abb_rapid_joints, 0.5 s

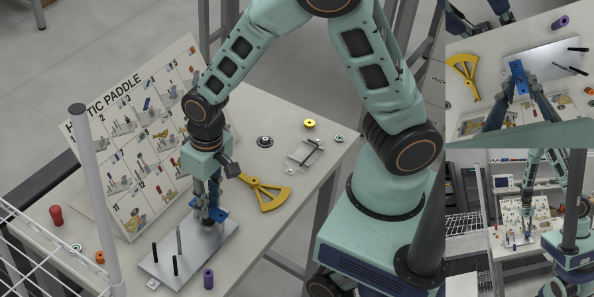R joints -46 23 -28 132 22 29 6, 356 124 80, 0 0 -100, 10 99 0, 27. Torso joints 377. Base. Camera -88 796 1008, 38 -62 -69, -86 -52 0
MoveAbsJ [-46.3,23.1,-28.2,132.3,22.5,29.0,6.0], vmax, fine, tool0;
g_MoveTo 26.7;
Set_torso [376.7];
Set_base [0.0,0.0,0.0];

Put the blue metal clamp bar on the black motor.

MoveAbsJ [-45.6,24.0,-27.4,132.3,23.3,28.1,5.4], vmax, fine, tool0;
g_MoveTo 37.9;
Set_base [-0.1,0.0,0.0];
